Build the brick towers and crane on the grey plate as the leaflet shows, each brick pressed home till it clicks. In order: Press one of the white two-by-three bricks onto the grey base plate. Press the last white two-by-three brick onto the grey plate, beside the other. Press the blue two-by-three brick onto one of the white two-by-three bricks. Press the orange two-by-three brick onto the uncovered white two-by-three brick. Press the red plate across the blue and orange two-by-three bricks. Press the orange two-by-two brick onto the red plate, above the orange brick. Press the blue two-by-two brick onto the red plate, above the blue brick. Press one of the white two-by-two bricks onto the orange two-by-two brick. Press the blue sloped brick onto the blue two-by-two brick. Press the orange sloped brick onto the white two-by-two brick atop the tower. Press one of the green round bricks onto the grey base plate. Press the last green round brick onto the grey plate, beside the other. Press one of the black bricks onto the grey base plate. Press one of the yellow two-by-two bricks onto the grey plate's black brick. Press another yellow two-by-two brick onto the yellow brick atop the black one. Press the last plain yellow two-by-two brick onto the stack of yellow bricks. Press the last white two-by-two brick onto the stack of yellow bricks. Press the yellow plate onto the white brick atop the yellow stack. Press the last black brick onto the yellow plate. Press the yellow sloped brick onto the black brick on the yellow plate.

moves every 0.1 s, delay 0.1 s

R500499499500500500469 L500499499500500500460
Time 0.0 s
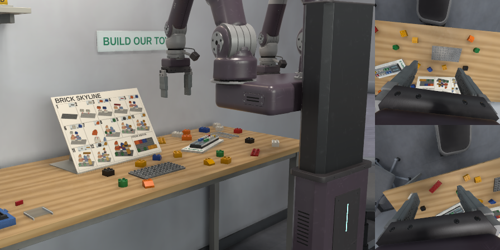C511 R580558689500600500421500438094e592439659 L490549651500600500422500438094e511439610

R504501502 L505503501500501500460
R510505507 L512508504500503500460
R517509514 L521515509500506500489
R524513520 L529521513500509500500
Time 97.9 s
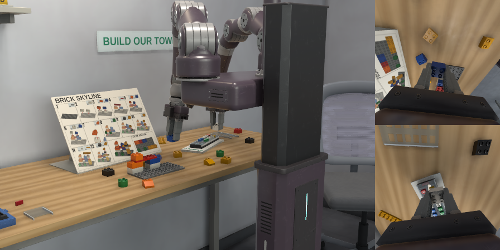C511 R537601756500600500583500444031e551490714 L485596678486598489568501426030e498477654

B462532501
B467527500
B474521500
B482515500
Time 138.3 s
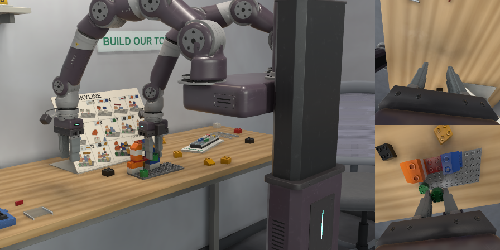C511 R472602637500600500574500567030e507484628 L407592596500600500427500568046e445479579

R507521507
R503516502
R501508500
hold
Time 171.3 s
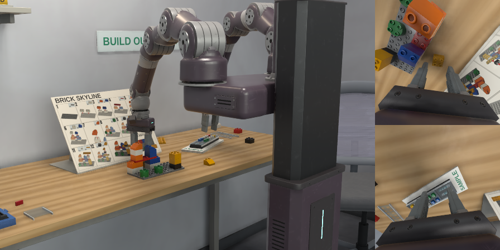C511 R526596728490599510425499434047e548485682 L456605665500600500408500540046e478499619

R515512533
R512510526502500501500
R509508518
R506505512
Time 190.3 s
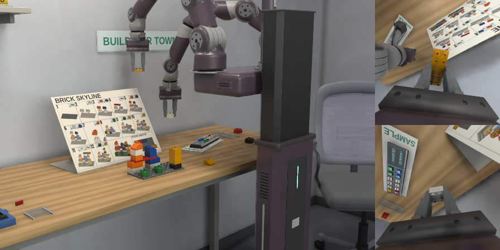C511 R482584750498599517401500486031e522470732 L448533736500600500401500488030e488441691

R502499500
hold
hold
B498501503
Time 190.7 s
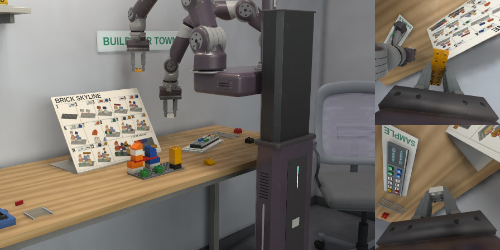C511 R482584751498599517401500486031e522470732 L448533737500600500401500488030e488441691

B493502512
B486504525
R502498497501500500500 B479506538
B472508550
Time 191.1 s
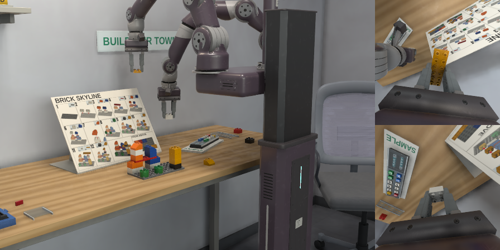C511 R480584743497599516402500481031e521470727 L447533727500600499402500483030e489441685

B467509559
R501499499 B463510566
B460511571
B458511574
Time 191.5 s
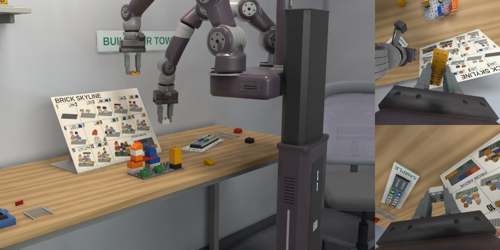C511 R477584712494598516407501463031e520470706 L447533690500600500407500465030e496441659

B458511574
B460510572
B463509566
B467509559
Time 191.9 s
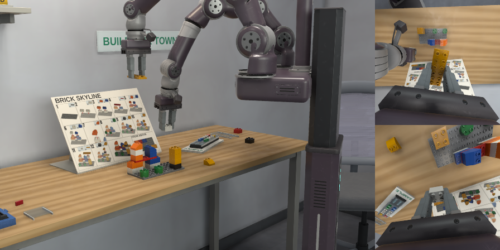C511 R481584676491598515418501443031e524470680 L457533648500600500417500445030e511441629

B473508549
B479506538
B486504526
B493502513
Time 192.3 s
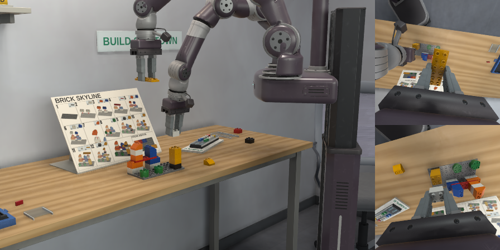C511 R487584654489598513426501432031e530470663 L467533623500600500425500434030e524441610

hold
hold
hold
hold
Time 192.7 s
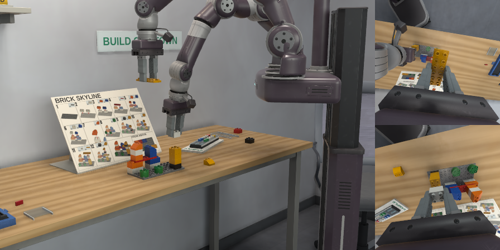C511 R488584653489599513427501431031e531470660 L468533622500600500426500433030e527441607

hold
R504503502
R504509504500501500500
R503513504
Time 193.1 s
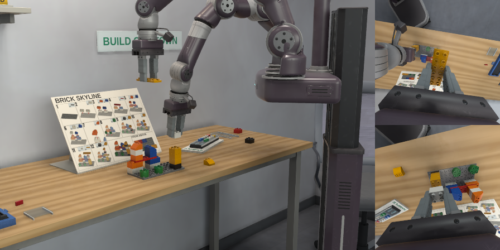C511 R489585653489599513427501432031e531470660 L468533621500600500426500433030e527441607

R502514503
R502511502
R501507500
R501503500
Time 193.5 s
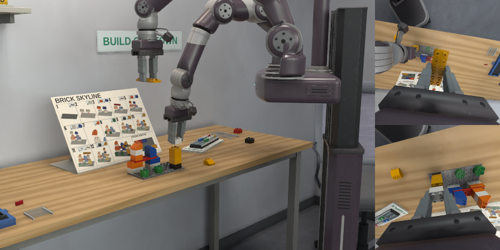C511 R489591654489599513427501432031e530475660 L468533622500600500426500433030e527441607

hold
hold
hold
R501501499
R501503497500501500500
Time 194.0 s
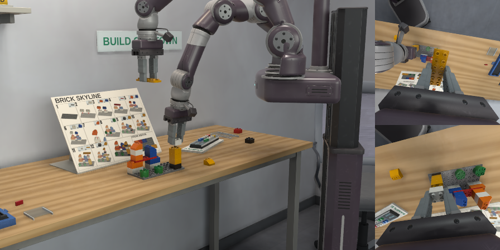C511 R489592654489599513427501432031e529476660 L468533622500600500426500433030e527441607

R501503499
R501502501
R500503502
R500503502
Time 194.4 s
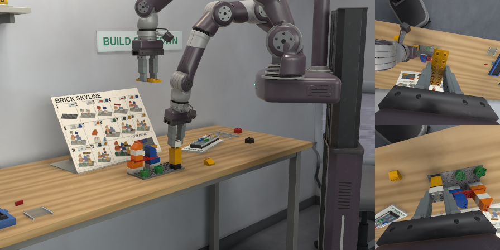C511 R489593654489599513426501433031e529477659 L468533622500600500426500433030e527441607

R501503502
R501504501
R501506500
R501508500
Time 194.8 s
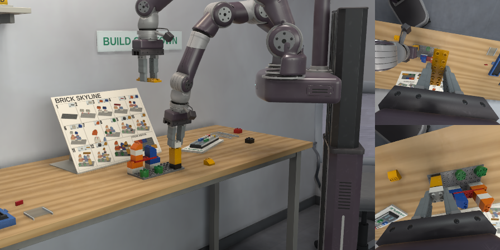C511 R489594654489598514426501433031e529478659 L468533622500600500426500433030e527441607

R501510500
R502507501
R502504501
R502500501
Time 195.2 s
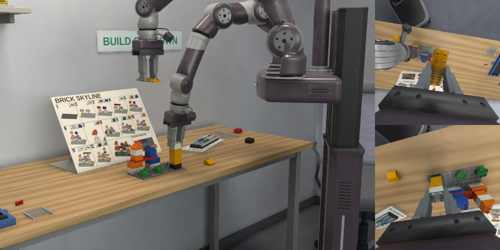C511 R488595654489598513426501433031e528479659 L468533622500600500426500433030e527441608

hold
R502499501
hold
hold
R501499501500500500516
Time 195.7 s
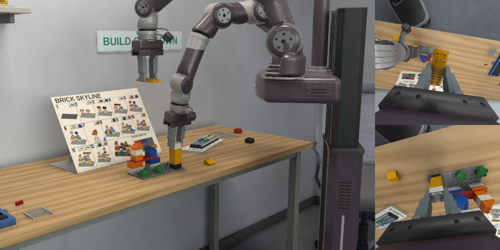C511 R489595654489599513426501433031e529479659 L468533622500600500426500433030e527441607

hold
hold
hold
R501498500
R501491500
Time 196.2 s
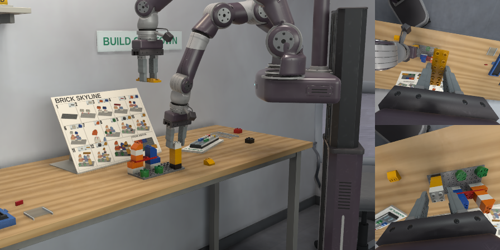C511 R489595654489599513426501433047e529479659 L468533622500600500426500433030e527441607

R502482501 L502500501500501500500
R507474507499500499500 L504506505500505500500
R513470514498500498500 L507513509500509500500
R521475526497499498500 L510520514500515500500
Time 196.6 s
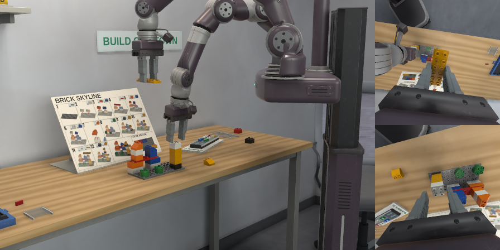C511 R490588655489599513426501433047e530472661 L468534622500600500424500435030e527442608

R529483535497499497500 L512525518500521500500
R533489540496500496500 L514530521500526501500
R534493541496500495500 L515533521500530501500
R534497541496500495500 L515533521500531500500
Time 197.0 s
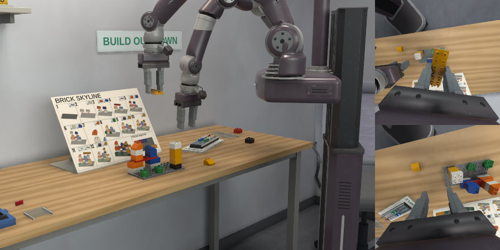C511 R501580668493600507427500432047e535460671 L473546629500600500408500461030e525445612

R534500540496500496500 L515533521500532500500
R534503541497499497500 L514532521500532500500
R534505541499499497500 L514532520500531500500
R533508541 L515532520501531500500
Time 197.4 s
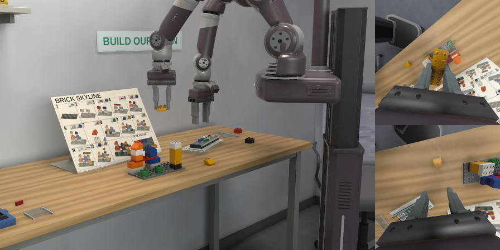C511 R514579683498600501427499432047e537455685 L478559638500600499400500503030e523452620

R533510541 L515532520501531500500
R533511541500499500500 L514532519500529500500
R532512540 L512531518500526501500
R530512540 L509528514501522501500
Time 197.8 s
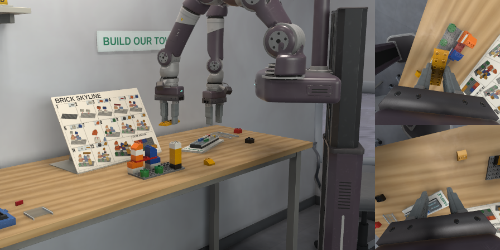C511 R530584703499600500428499431047e538457700 L485575647500600498415501553030e520461628

R530512540 L508524509501517500500
R531512540501499499500 L505519504501510500500
R531513540 L502514501501505500500
R530513540 L500507499
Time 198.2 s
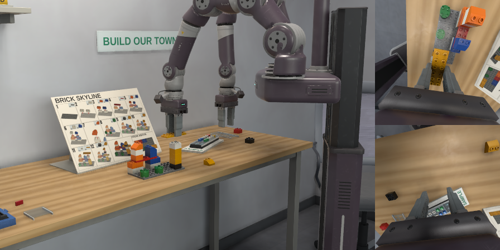C511 R544590720499600499429499430047e548463717 L488586652500600499431501573030e519469632

R530513541 L500502499
R531512541502499500500
R532513541
R530512539
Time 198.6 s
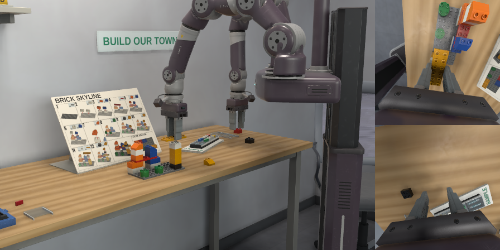C511 R558597736499600499429499429047e561470731 L488589652500600500433500574030e518471633

R528512537501500499500
R525510532
R521508526
R515505520
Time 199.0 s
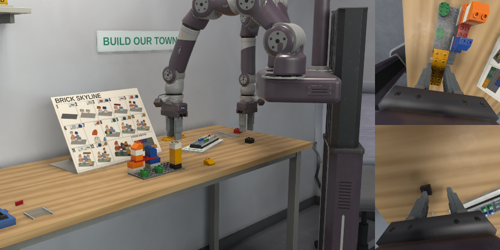C511 R570602751499600499430499429047e572475745 L488589652500600500433500574030e518471633

R510503514
R505501507
R502500502
hold
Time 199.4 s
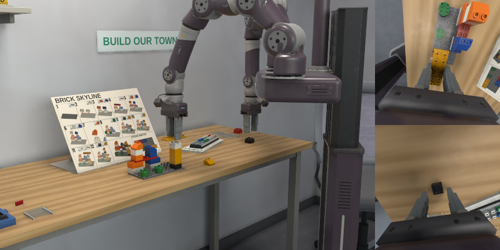C511 R574604758499600500430499429047e576478750 L488589652500600500433500574030e518471633

hold
hold
R501499499500499500500
L500499498
hold
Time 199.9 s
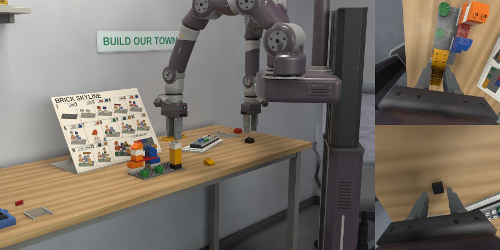C511 R574604758500600500430500429047e576478749 L488589652500600500433500574030e518471633

hold
hold
R499508499 L503500497500499500500
R498517500500499500500 L505501495
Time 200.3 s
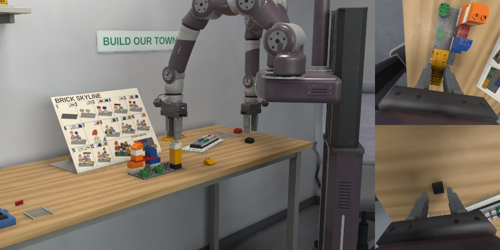C511 R574605758500600500430500428047e576478749 L488589652500600500432500574030e518471632

R499519500 L504502496500499500500
R500517500 L502504498
R500514499 L501504499
R500509499501500500460 L501502499
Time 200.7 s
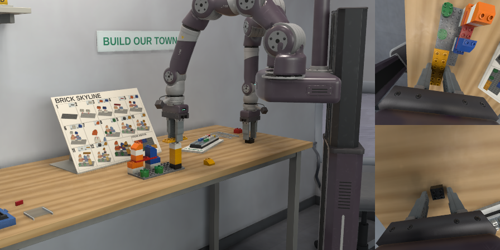C511 R574613758500600499431500428047e575486750 L489590651500600499432501573030e518472632

R501504499501500500460 L502502500
R501500499500500500462 L502503500
L501503500
L501504499
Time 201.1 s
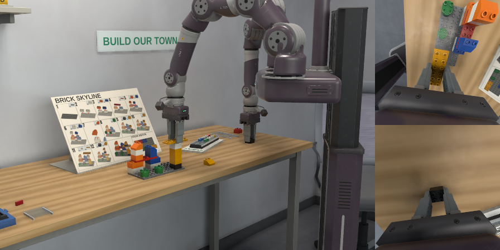C511 R574615758500600500431500428030e575489750 L489591651500600499432501573030e518473633

L501506499
L501508499
L501508499
L501509499
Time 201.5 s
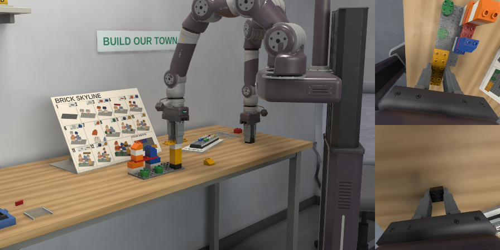C511 R574615758500600500431500428030e575489750 L489592651500600499432501573030e518474633

L501505499
L501501499
hold
hold
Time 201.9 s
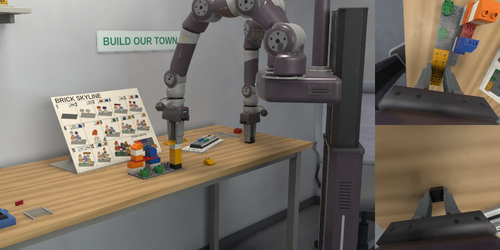C511 R574615758500600500431500428030e575489750 L489592651500600499432500573030e518474633

L501500498
hold
L501500499500500500516
hold
hold
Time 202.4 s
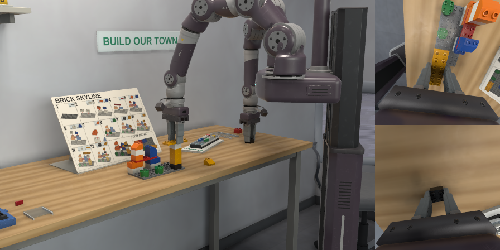C511 R574615758500600500431500428030e575488750 L489592651500600499432501573046e518473633

hold
R501498499 L501498499
R500491498 L501491499
R499482496 L500482496
R492476488 L500477486
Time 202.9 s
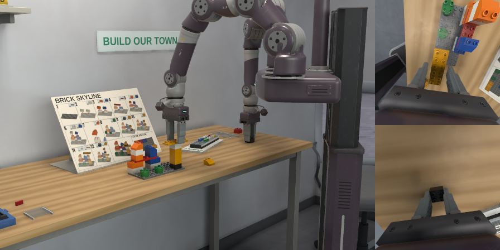C511 R574614758500600500431500428030e575487750 L490591651500600499432501573046e518472633

R484474477 L499477473
R477475468 L498480460
R473478461 L497486452
R471480459 L497497449
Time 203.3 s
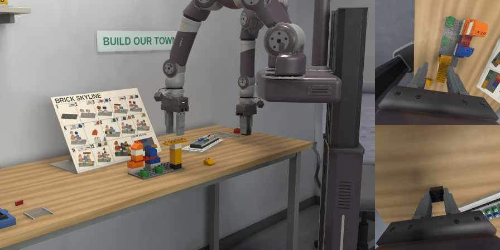C511 R567603750501600500431501428030e570477740 L489581641500600500432500573046e519463625

R471481459 L497508449
R471481459499501501500 L497515452
R472481459 L498519456
R472482459 L499519463499500501500
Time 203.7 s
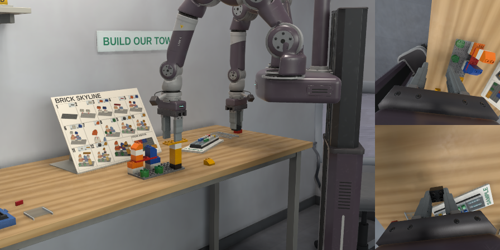C511 R554594733501600501430501428030e560468724 L487584620501600500432500573046e515463612

R472484459 L499517470
R471485458499501501500 L499513478
R472487458 L499509485
R472489458e471489469 L500505492e499504496
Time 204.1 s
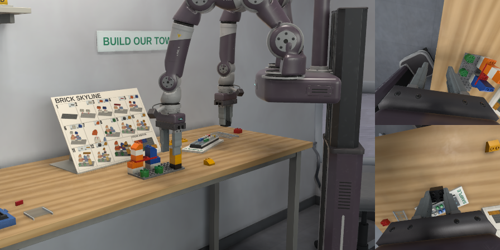C511 R540587716500600500430500429030e550460710 L486591607500600500432500573046e511468604

R471490458499501500500e482493466 Le500503499
R469490458
R468490457
R468491457
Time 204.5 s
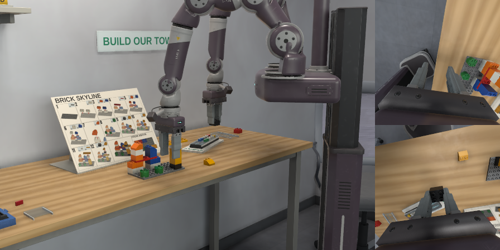C511 R527582699500600500429501430030e542457695 L486593605500600499432501573046e511469603

R468494457499501500500
R468496457
R468497457
R469498457
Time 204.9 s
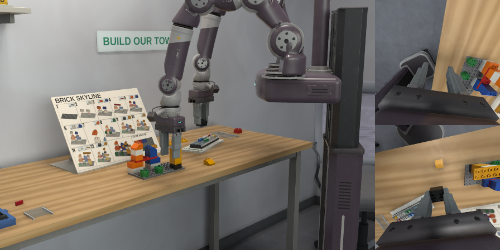C511 R513580681501600501428501430030e538457682 L486592605500600499432500573046e511469603

R469498457499501501500
R470498459
R472500462
R476505469
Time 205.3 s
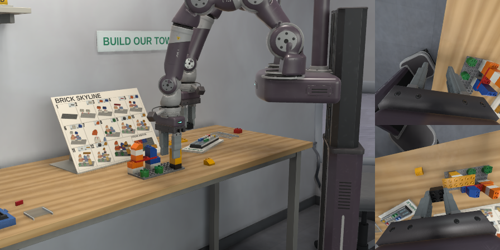C511 R500579665501600501428501431030e534462671 L486592604500600499432500573046e511469603

R482509477
R491512487
R497513495
R500508500
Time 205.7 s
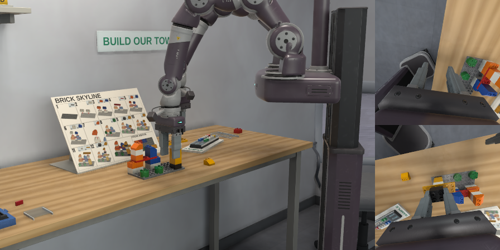C511 R491583653500600501428501431030e530469665 L486592604500600499432500573046e511469603

hold
hold
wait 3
L501499502
hold
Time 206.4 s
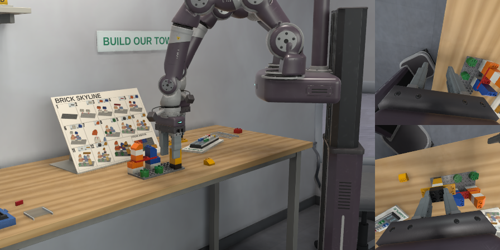C511 R490585653500600500428500431030e529471665 L486592604500600499432500573046e511469603

hold
hold
R499500501500501500500
R497501502500502499500
R497502502
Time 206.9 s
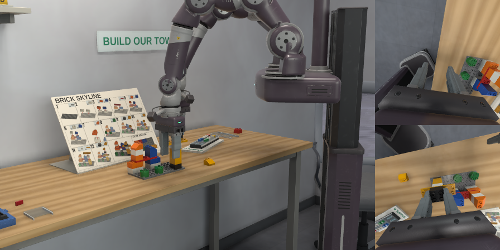C511 R490585653500600500427500431030e529471665 L486592605500600499432500573046e511469603

R499502501500501500500
R501502501
R501502501
R501503501
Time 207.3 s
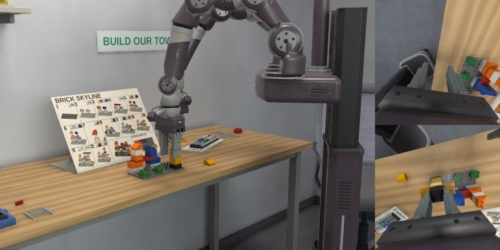C511 R489586653501600500426501433030e528473665 L486592605500600499432500573046e511469603

R501503502
R501503501
R501505501
R501507500
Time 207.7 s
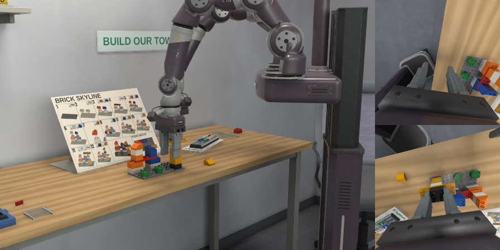C511 R489587654501600500426501433030e528474665 L486592605500600499432500573046e511469603

R501509500
R501511501
R501512501
R501508501
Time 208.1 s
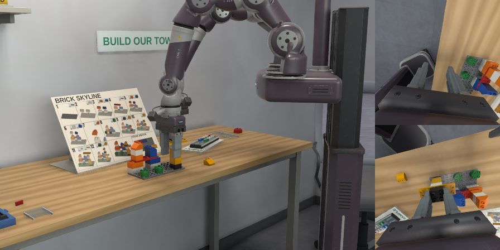C511 R489587653501600500426501433030e527474665 L487592605500600499432500573046e511469603

R501505501
R501504501
hold
hold
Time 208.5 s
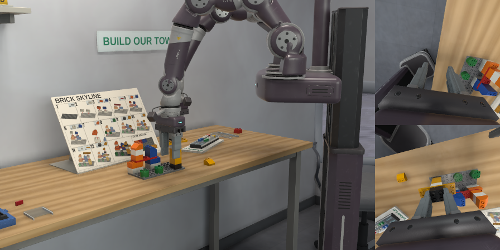C511 R489587654501600500426501433030e528474665 L486592605500600499432500573046e511470603

R501502501
R501500501
R502500501
hold
R502500500
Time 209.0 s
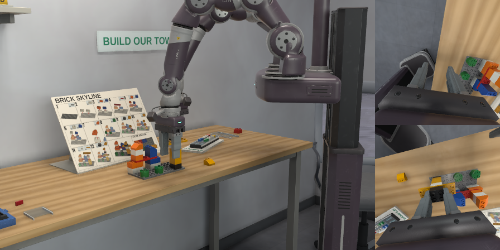C511 R489587654501600500426501433030e528474666 L486592605500600499432500573046e511469603

R501500498
R500500499
R499500502
R501500503
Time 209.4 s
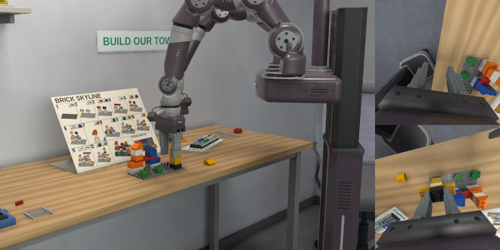C511 R489587653501600501426501433030e528474665 L486592605500600499432500573046e511469603

hold
R502502500
R501504500
R501506500
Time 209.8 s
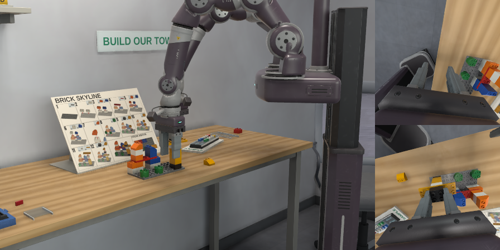C511 R489587654501600500426501433030e528474666 L486592605500600499432500573046e511469603

R501508500
R501508500
R501509500
R501505501
